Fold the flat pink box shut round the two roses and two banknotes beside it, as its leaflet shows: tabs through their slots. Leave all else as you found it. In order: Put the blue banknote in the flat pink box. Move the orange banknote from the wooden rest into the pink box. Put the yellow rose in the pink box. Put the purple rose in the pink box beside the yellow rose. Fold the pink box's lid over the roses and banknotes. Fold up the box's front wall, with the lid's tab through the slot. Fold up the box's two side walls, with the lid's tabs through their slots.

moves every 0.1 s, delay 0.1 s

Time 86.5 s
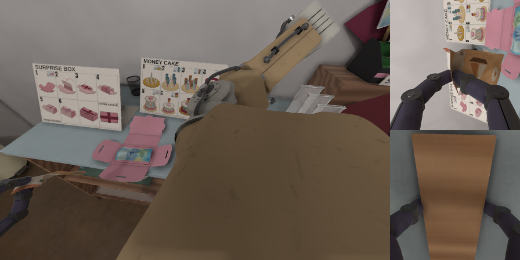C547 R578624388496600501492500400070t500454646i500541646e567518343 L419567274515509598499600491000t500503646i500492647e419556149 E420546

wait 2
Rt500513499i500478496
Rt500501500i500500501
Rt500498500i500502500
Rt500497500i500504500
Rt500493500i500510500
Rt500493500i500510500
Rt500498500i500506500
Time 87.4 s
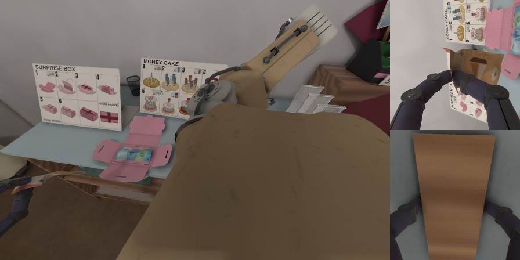C547 R579625388496600501492500400080t500449646i500546647e568519344 L419567274515509598499600491000t500503646i500492647e419556149 E420546

hold
Rt500502500
hold
R501498498
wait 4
R501498498
hold
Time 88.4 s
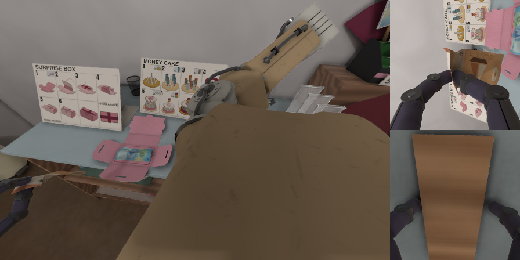C547 R579625388496600501492500400088t500448646i500552647e568519343 L419567274515509598499600491000t500503646i500492647e419556149 E420546

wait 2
R501498499
hold
R501498498
R501498498
R501497499
R501492499
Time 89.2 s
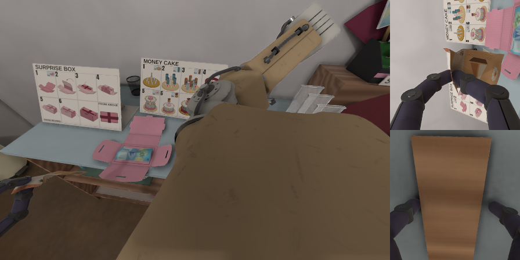C547 R579625387496600501492500400088t500448646i500552647e568519343 L419567274515509598499600491000t500503646i500492647e419556149 E420546

R501483499
R500478502501502500500t500511500i500489500
R499478508502507500500
R498481515503512500500t500510500i500489500
R497486520504516500500t500505500i500495500
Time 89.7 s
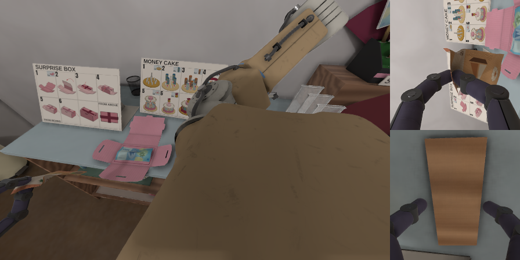C547 R579616390496600503485502401069t500457646i500543647e567514342 L419567274515509598499600491000t500503646i500492647e419556149 E420546

R496489524505518500500t500497500i500494499
R496490525505519500500t500510498i500479496
R496489525505519500500t500505499i500493499
R496489524505519500500t500501500i500505501
R497489524505518500500
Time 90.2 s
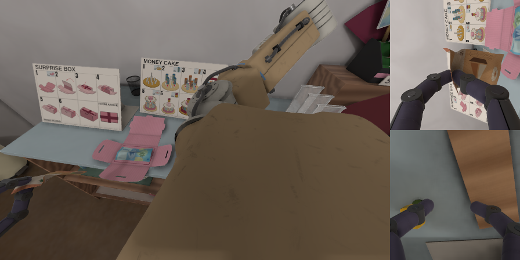C547 R576611403499599512454510412047t500465645i500528645e565515344 L419567274515509598499600491000t500503646i500492647e419556149 E420546

R497490524505518499500
R496490524505519499500
R496490524505519500500
R497489524505519500500
R497490523505518499500
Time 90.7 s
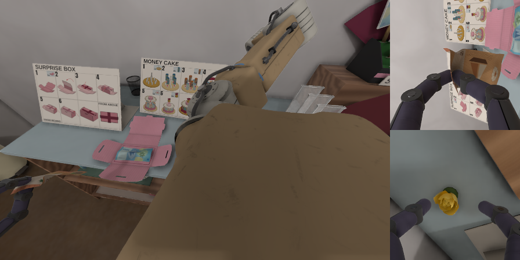C547 R574606417505598519427517433061t500461646i500538647e561517350 L419567274515509598499600491000t500503646i500492647e419556149 E420546

R496495521505516499500
R497505516504512500500
R499513510503508500500
R500517504
R501514500
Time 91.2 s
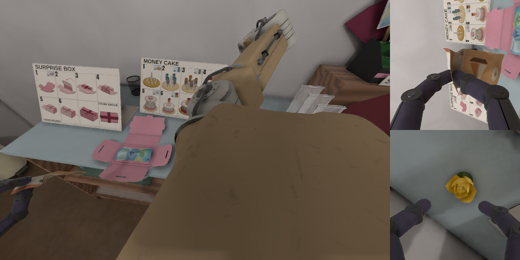C547 R573608426511597523414521453061t500461646i500538647e556522356 L419567274515509598499600491000t500503646i500492647e419556149 E420546

R500507499
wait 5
R501498498
hold
R501498498
hold
